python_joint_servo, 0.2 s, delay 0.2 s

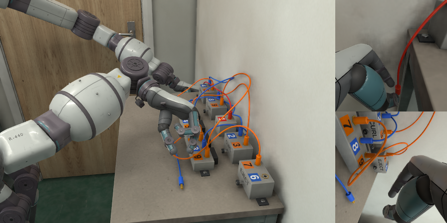R joints 44 44 -39 108 -16 -101 19, 675 -446 953, -10 -82 -56, 98 -17 7, 9, tips 21 37 153, 23 79 155, 9 54 93. L joints 75 31 -91 58 44 -14 81, 899 142 723, 15 -53 -83, -98 -21 -4, 6, tips 22 -39 153, 24 -76 155, 8 -55 92. Torso joints 525. Camera 537 -1015 1372, 16 87 -47, 98 -19 -2
right.servo_j([0.768, 0.759, -0.681, 1.891, -0.287, -1.758, 0.325])
right.gripper.move(0.009)
right.move_thumb(0.021, 0.037, 0.153)
right.move_index(0.023, 0.079, 0.155)
right.move_middle(0.009, 0.054, 0.093)
left.servo_j([1.302, 0.534, -1.583, 1.012, 0.770, -0.237, 1.415])
left.gripper.move(0.006)
left.move_thumb(0.022, -0.039, 0.153)
left.move_index(0.024, -0.076, 0.155)
left.move_middle(0.008, -0.055, 0.092)
torso.move(0.525)

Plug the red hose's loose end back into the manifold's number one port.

right.move_index(0.024, 0.079, 0.155)
left.servo_j([1.297, 0.516, -1.568, 1.005, 0.757, -0.250, 1.418])
left.move_index(0.024, -0.077, 0.155)
left.move_middle(0.009, -0.055, 0.093)
